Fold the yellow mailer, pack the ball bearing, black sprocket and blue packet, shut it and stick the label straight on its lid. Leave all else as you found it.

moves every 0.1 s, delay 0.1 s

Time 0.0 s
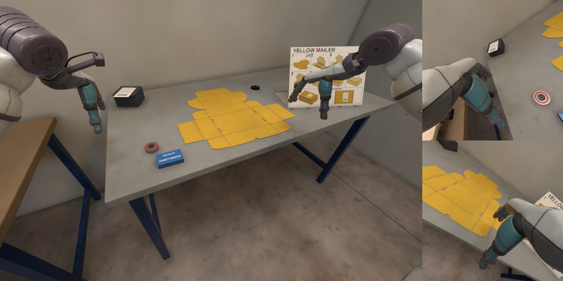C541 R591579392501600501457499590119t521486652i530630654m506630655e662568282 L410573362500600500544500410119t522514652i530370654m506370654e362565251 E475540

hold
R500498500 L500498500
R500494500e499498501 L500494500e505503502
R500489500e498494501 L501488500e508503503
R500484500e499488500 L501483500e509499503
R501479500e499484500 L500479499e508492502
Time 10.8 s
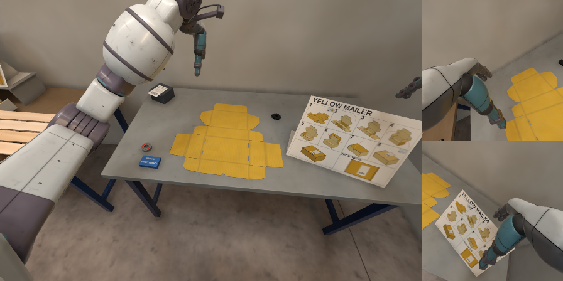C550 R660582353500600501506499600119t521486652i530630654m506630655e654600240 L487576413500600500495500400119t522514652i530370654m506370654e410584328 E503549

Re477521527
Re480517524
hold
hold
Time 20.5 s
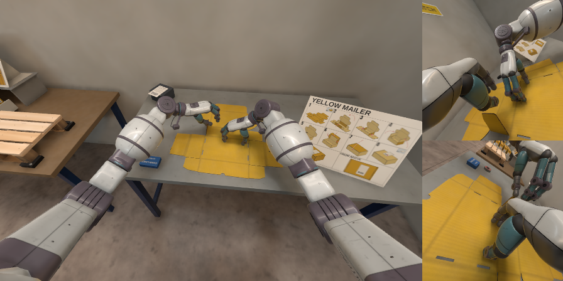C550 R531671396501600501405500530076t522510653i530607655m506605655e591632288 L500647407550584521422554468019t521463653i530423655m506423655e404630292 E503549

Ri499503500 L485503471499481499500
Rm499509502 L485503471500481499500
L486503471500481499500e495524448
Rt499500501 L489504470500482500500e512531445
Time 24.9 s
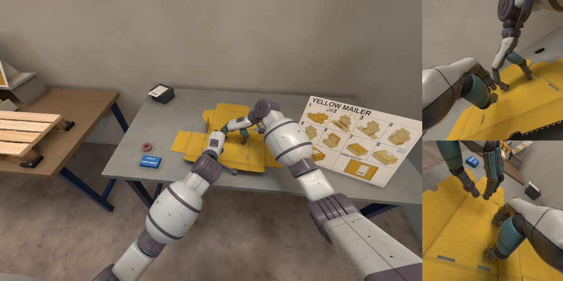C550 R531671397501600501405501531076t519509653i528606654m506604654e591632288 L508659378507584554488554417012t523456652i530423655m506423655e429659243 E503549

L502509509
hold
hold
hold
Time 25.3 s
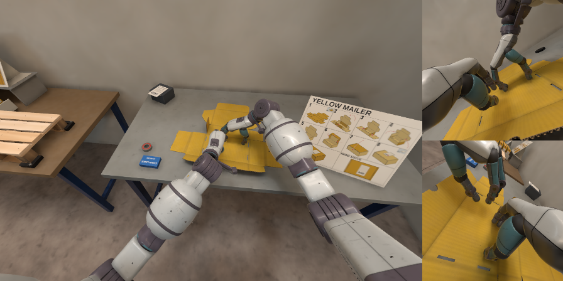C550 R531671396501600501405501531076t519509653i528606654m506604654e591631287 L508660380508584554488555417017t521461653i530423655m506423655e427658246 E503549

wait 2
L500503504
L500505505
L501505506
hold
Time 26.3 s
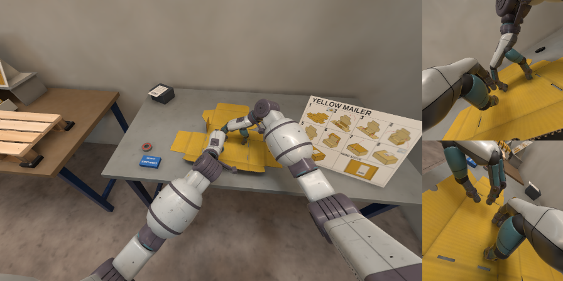C550 R531671397501600501405501531076t519509653i528606654m506604654e591631287 L508661381508584554488555417017t521461653i530423655m506423655e427658247 E503549

L499484492
L497477480
L495479466e488501479
L493491456e485502467
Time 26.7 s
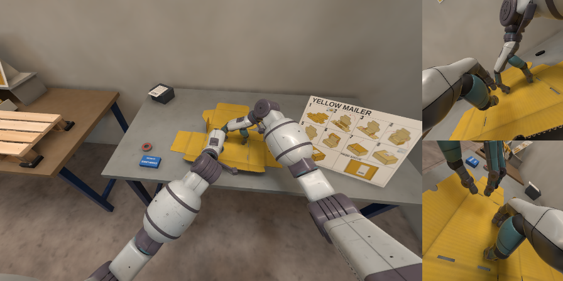C550 R531671396501600501405501531076t519509653i528606654m506604654e590631287 L507654374508584554488555417017t521461653i530423655m506423655e426658245 E503549

L492505452
L493519451
L493527454
L495532464e488497454
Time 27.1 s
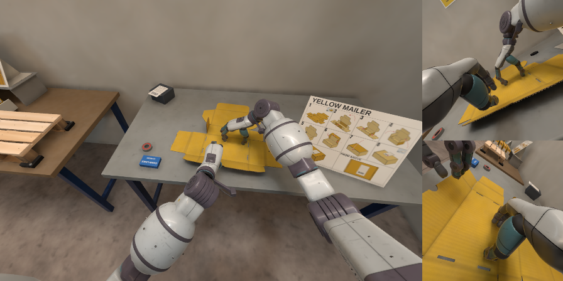C550 R531671397501600501405501531076t519509653i528606654m506604654e591631287 L504656354508584554488555417017t521461653i530423655m506423655e420659228 E503549

L497535481
L499534496
L500529502
L501521503i500499500
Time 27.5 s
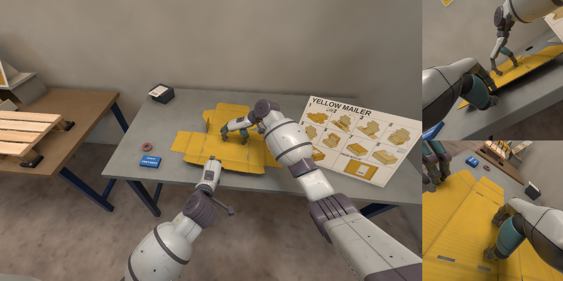C550 R531671397501600501405501531076t519509653i528606654m506604654e591632288 L503668346508584554488555417015t521461653i530424655m506426653e418658214 E503549

L501512504m500495502
Lt500503501m500494503
Lt500505501m500493503
Lt500506501
L500506509t500507502m499492504
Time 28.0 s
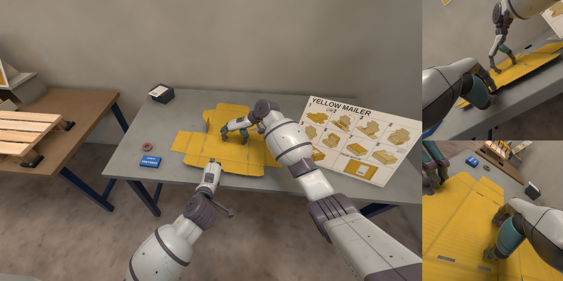C550 R531671397501600501405501531076t519509653i528606654m506604654e591632288 L503670346508584554488555417011t521457652i530423655m506427653e418658212 E503549

L499505517t500508502m499491504
L499504523t500509502m499489504
L499505524e499501520
L501505517t499508502m500501500
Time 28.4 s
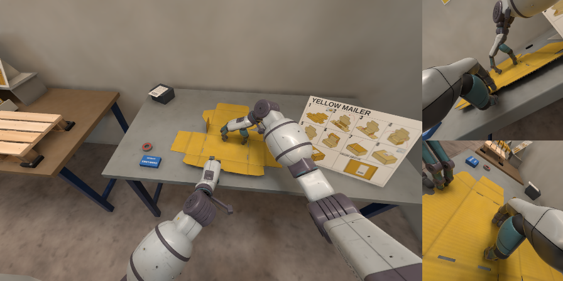C549 R531671397501600501405501531076t519509653i528607654m506604654e590632288 L503670350508584554488555417017t522459653i530423655m505420656e418659216 E503549

Lm500505499
Lt499508501m501505498
hold
Lm500501499
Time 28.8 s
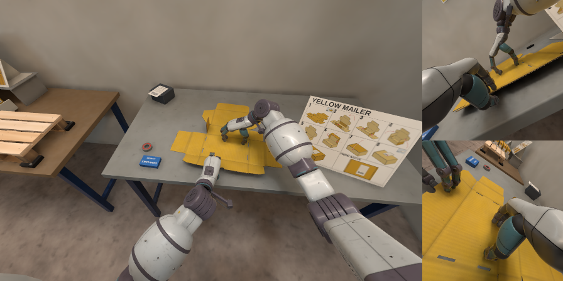C550 R531671397501600501405501531076t519509653i528607654m506604654e590632288 L503670353508584554488555417018t522461653i530423655m506422655e418659220 E503549

L500506505m500501500
L501507508t499507502
L501507509
L501507508
hold
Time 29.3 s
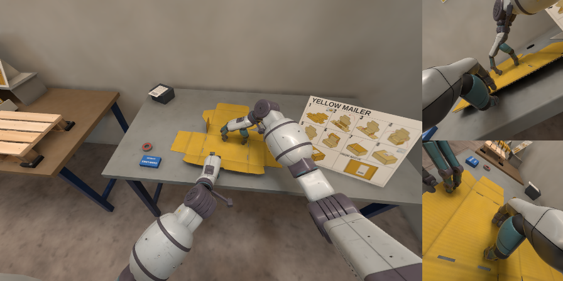C550 R531671397501600501405501531076t519509653i528607654m506604654e590632288 L503669354508584554488555417017t522461653i530423655m506423655e418659221 E503549

hold
L500508508
L501508510t499508502
L501508510
hold
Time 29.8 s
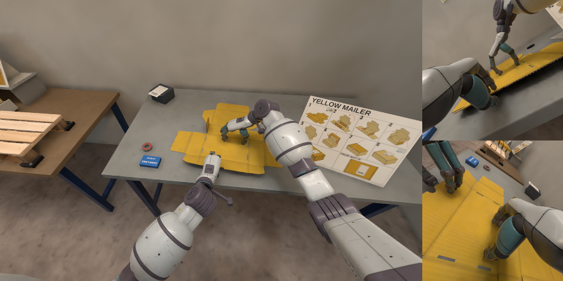C550 R531671397501600501405501531076t519509653i528607654m506604654e590632288 L503670355508584554488555417017t522460653i530423655m506423655e419659222 E503549

Lt499509501
hold
hold
L500509507
L501509510
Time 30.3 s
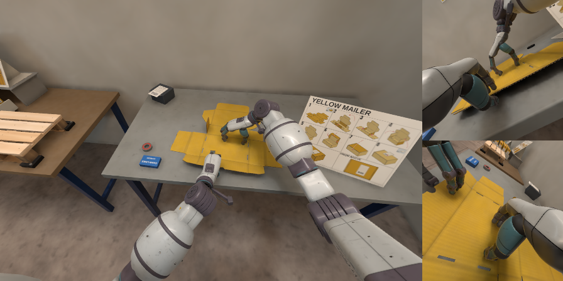C550 R531671397501600501405501531076t519509653i528607654m506604654e590632288 L503669356508584554488555417018t521461653i530423655m506423655e419659222 E503549

hold
hold
hold
L499495501
L499481498
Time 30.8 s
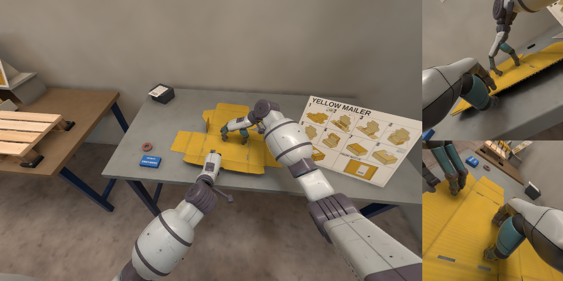C550 R531671397501600501405501531076t519509653i528607654m506604654e590632288 L504670357508584554488555417018t521461653i530423655m506423655e420659223 E503549

L500474503t500505501e496499511
L502477512t501495500e499499519
L503484522t501492499e503500525
L504488527t501491499
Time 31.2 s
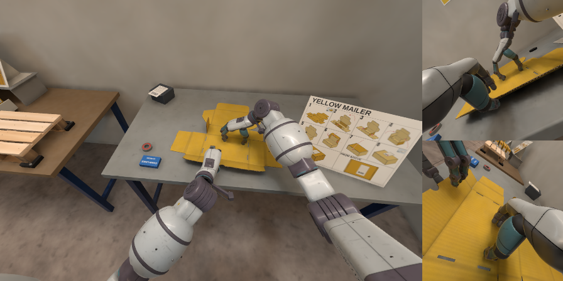C550 R531671397501600501405501531076t519509653i528606654m506604654e591632288 L504661357508584554488555417026t521469655i530423655m506423655e419659227 E503549

L505492533t501492498
L506495537t501493498
L505502537t500493498
L505508534t500494499e506497526
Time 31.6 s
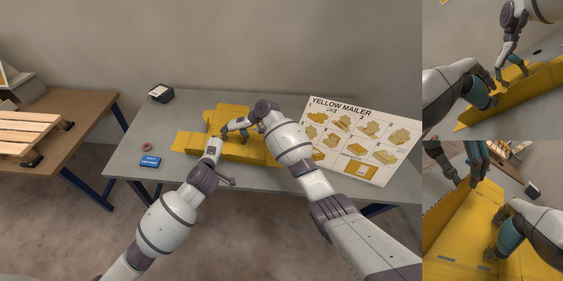C550 R531671397501600501405501531076t519509653i528606654m506604654e590632288 L505656368507584554488555417020t522463654i530423655m506423655e422659238 E503549

L504512530t500494499e504497520
L503514525
L502514519
L502513514
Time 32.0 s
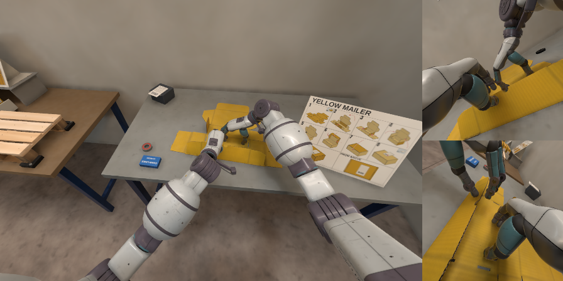C550 R531671397501600501405501531076t519509653i528606654m506604654e590632287 L507658379508584554488554417018t522461653i530423655m506423655e425658247 E503549

L501510509t499496499
hold
hold
hold
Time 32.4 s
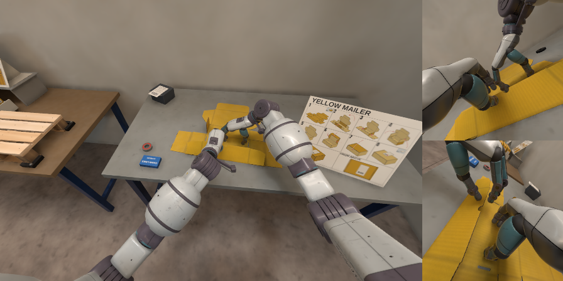C550 R531671397501600501405501531076t519509653i528606654m506604654e590632288 L507660382508584554488554417017t521461653i530423655m506423655e426658249 E503549

L501491502501502500500t500499499i500497500m500497500
L501475496500504500500t500504499i500494500m500493500
L496466483t500509499i500491500m500490500
L488470471499502501500t500514500i500490500m500489500e478498492
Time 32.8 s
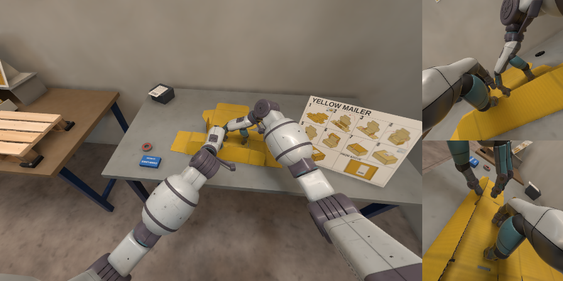C550 R531671397501600501405501531076t519509653i528606654m506604654e590632287 L507653379510584554486554417025t521463652i530418655m506418655e424657250 E503549

L473485469497501501500t500513500m500493500e467496484
L459499475494500501500t500507501i500496500e457492482
L451510479493500501500t500501501e453488479
L450513481492500501500e451485479
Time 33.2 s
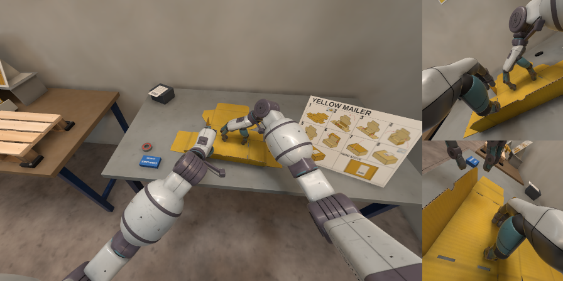C550 R531671397501600501405501531076t519509653i528607654m506604654e590632288 L495646367509586550485551415046t521477653i530410655m506409655e412655245 E503549

L449515482492500502500e450483479
L450515483492500502500e451480479
L454523486493500502500e456480478
L461530492494500501500
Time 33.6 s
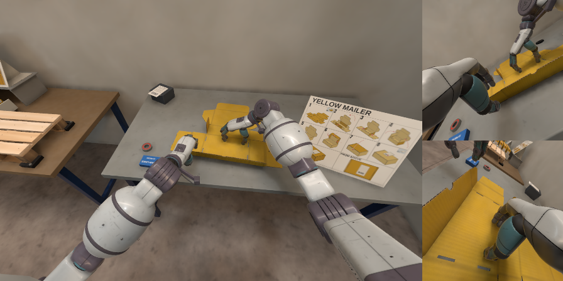C550 R531671397501600501405501531076t519509653i528606654m506604654e591632287 L475651358508591541483542411045t521475653i530409655m506409655e392648235 E503549

L477540500
L492541510
L504529525498499500500
L507512539
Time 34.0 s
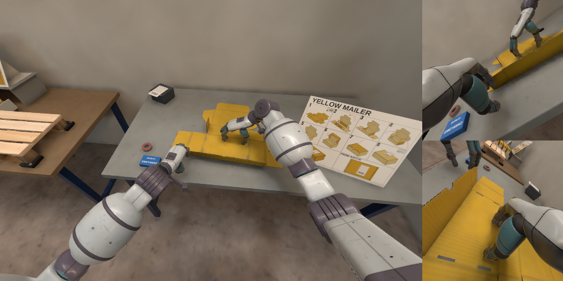C550 R531671397501600501405501531076t519509653i528606654m506604654e591632287 L467666358507592538483538409045t521475653i530410655m506409655e384644229 E503549

L510503542e514504536
L513503536
L518502528
L524501522
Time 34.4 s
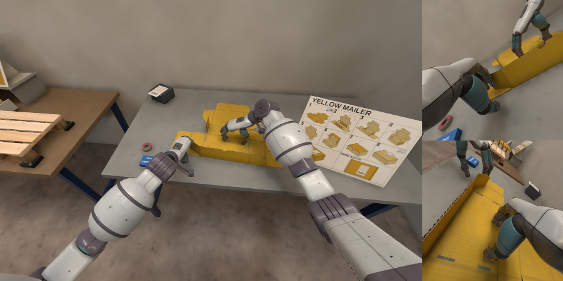C550 R531671397501600501405501531076t519509653i528606654m506604654e591631287 L471667372507593537484537409044t521475653i530411655m506409655e390647241 E503549

L528501515498501501500i500498500
L530501510496501501500t500497500i500501500m500502500
L529500505495500501500t501496500i500502500m500501500
L525500501493500502500t501492499i500505500m500502500
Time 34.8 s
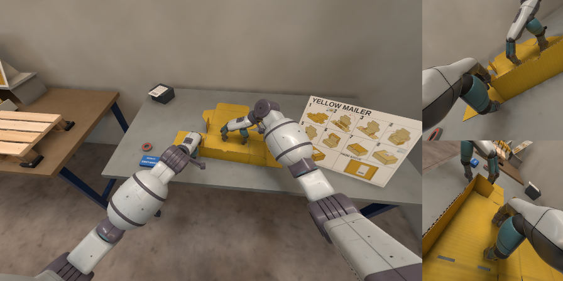C550 R531671397501600501405501531076t519509653i528606654m506604654e591631287 L482666377507594534483534408042t521474653i529411655m506410655e400649249 E503549

L521499499492500502500t501488498i500508499m500504499
L517498498492500501500t503481496i500511498m500506499
L514499498493500501500m500505499
L511499499494500501500t503484496i500508498m500505499e506498512
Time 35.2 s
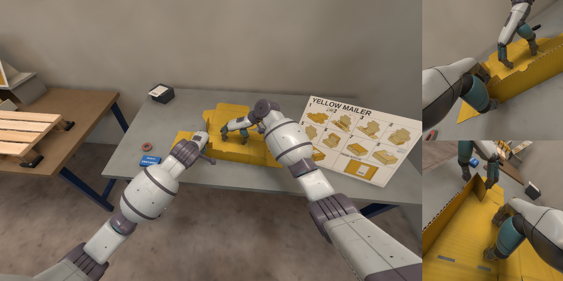C550 R531671397501600501405501531076t519509653i528606654m506604654e591632287 L490665375505597524483525405027t521465652i529420653m506415654e407651256 E503549

L509499499495500501500t502488497i500507498m500505499e505498511
L507500499495500501500
L506501499495500501500t501492498i500504499m500503499
L505500500495500501500i500504500m500503500
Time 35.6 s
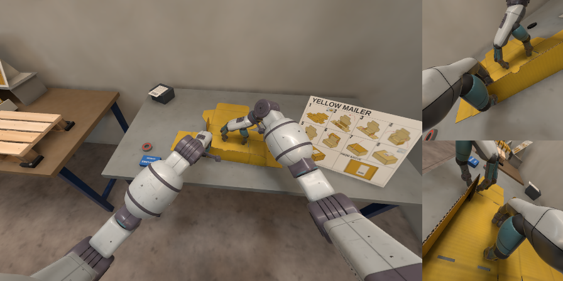C550 R531671397501600501405501531076t519509653i528606654m506604654e591631287 L493665373503598518482518403011t522456650i529427652m506421653e410650260 E503549

L504500500494500501500t501494499
L503501500494501501500i500504499m500502500
L503502501495501501500t501494499i500505499m500503500
L503502500497500500500t501493499
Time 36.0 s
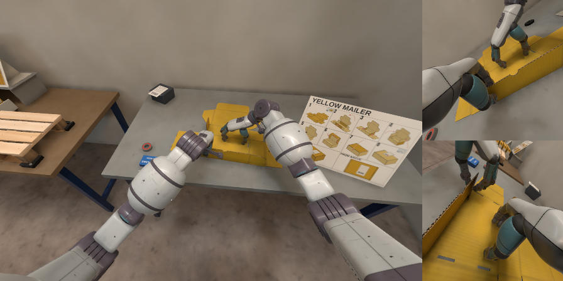C550 R531671397501600501405501531076t519509653i528606654m506604654e591631287 L494664372502599511482511402007t521454650i529428652m506423653e412650263 E503549

L502502501498500500500i500506499m500502500
Lt502491498i500507498m500502500
Li500508498m500503500
Lt502490497
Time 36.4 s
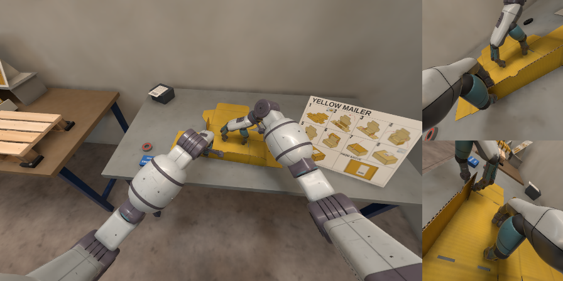C550 R531671397501600501405501531076t519509653i528606654m506603654e591632287 L494664371501600509482509402005t520454651i529428653m506427653e413650264 E503549

Li500509497
Lt502489497m500502500
Lt502492498i500507498m500501500
L502502502t501497499i500502499
L502499503t500501500i500499500m500499500
L501492503m500498500
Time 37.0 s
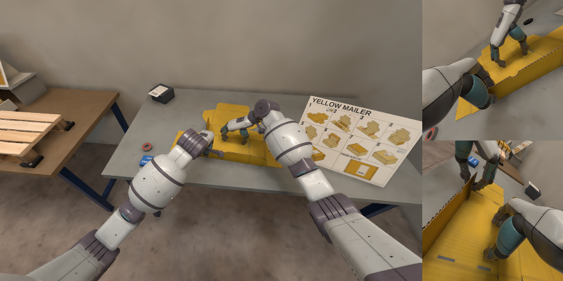C550 R531671397501600501405501531076t519509653i528606654m506603654e591632287 L494664371501600509482509402005t520454652i529428653m506429653e413650264 E503549

L501483503t500500499i500499500m500497500
L500472504t500500499i500499500
L499467505500501500500
L491475508502507498500t501498500
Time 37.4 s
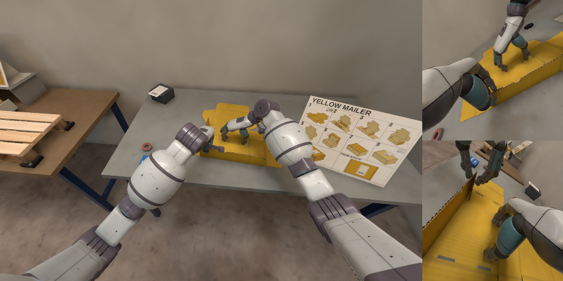C550 R531671397501600501405501531076t519509653i528606654m506604654e590632287 L495654371502600509482509402010t520457651i529426654m506426653e414649267 E503549

L483491509504513496500t501499500
L476500511505517495500t501502501i500498500m500498501
L476501511506518494500t501504502i500498501
L476501512506518494500t501504502i501498501m500497502
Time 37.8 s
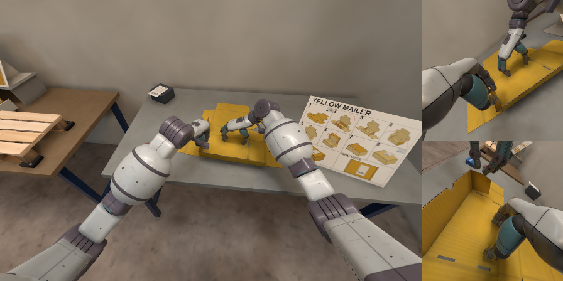C550 R531671397501600501405501531076t519509653i528606654m506604654e591631288 L488649374508599515465517408011t521457652i529425654m506425653e404645268 E503549

L477502511506518494500t501503501i501498501m500498501
L476501512507518494500e453475494
L476501512506518493500t500501500i500499500
L476501512506518493500
